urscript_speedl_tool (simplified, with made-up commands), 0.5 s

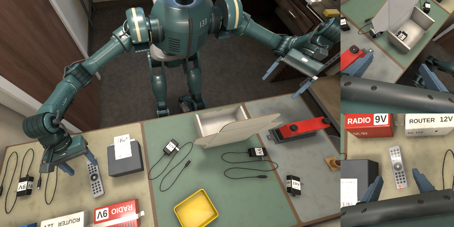R -303 581 75, 18 90 -39, -91 0 -41, 69. L 419 482 355, -44 79 -43, -68 3 73, 110. Base. Camera 679, 1 90 44, 100 -1 0

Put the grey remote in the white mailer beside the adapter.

right: speedl(in_tool([-0.010, 0.001, 0.071, 0.00, 0.00, 0.00]), a=5)
right: rq_move(94)
left: speedl(in_tool([0.000, 0.000, 0.000, 0.00, 0.00, 0.00]), a=5)
left: rq_move(0)
set_base([0.000, 0.000, 0.000])
